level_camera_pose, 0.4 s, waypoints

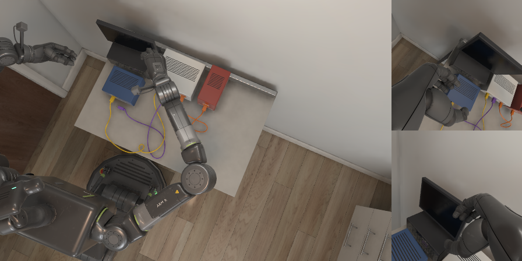R -198 1092 419, -42 86 28, -6 -33 94, 48, tips 15 15 124, 21 75 125, 4 80 125, -13 80 122, -28 82 109. L -472 1062 431, 84 49 -26, 15 -65 -74, 45, tips 15 -18 124, 21 -77 125, 4 -80 125, -12 -80 122, -27 -82 109. Base. Camera 1363, 0 99 15, 100 0 0
R450773355458586528494467594048t500500500i500500500m500500500r500500500l500500500 L382766358584549474515435426045t500500500i500500500m500500500r500500500l500500500 B500500500

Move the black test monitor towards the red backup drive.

R457762376438571534526479594050t500499500i500504500m500501500r500499500 L383760387577558474492469405050t500504500i500497500m500501500
